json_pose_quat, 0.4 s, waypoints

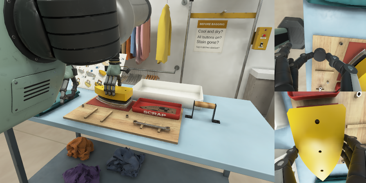R 620 -26 102, -1 -1 -100, -100 2 1, 107, tips 0 -64 145, 23 61 147, 0 61 147, -23 57 147. L 423 120 121, 0 -2 -100, 100 -1 0, 26, tips 0 22 144, 23 -78 145, 0 -22 146, -23 -80 145. Base. Camera -168 -405 417, 89 28 -35, 31 -95 3
{"right": {"position": [0.620, -0.026, 0.102], "rotation": [0.007, 0.700, -0.714, -0.002], "gripper": 0.107, "thumb": [0.000, -0.064, 0.145], "index": [0.023, 0.061, 0.147], "middle": [0.000, 0.061, 0.147], "ring": [-0.023, 0.057, 0.147]}, "left": {"position": [0.423, 0.120, 0.121], "rotation": [0.006, 0.710, 0.704, -0.005], "gripper": 0.026, "thumb": [0.000, 0.022, 0.144], "index": [0.023, -0.078, 0.145], "middle": [0.000, -0.022, 0.146], "ring": [-0.023, -0.080, 0.145]}, "base": [0.000, 0.000, 0.000]}

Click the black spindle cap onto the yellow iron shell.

{"right": {"position": [0.619, -0.026, 0.099], "rotation": [0.005, 0.700, -0.714, -0.003], "gripper": 0.092, "thumb": [0.000, -0.027, 0.145], "index": [0.023, 0.038, 0.149], "middle": [0.000, 0.040, 0.149], "ring": [-0.023, 0.035, 0.148]}, "left": {"position": [0.423, 0.120, 0.122], "rotation": [0.005, 0.710, 0.704, -0.004], "gripper": 0.012, "thumb": [0.000, -0.007, 0.130], "middle": [0.000, 0.022, 0.120], "ring": [-0.023, -0.079, 0.145]}}
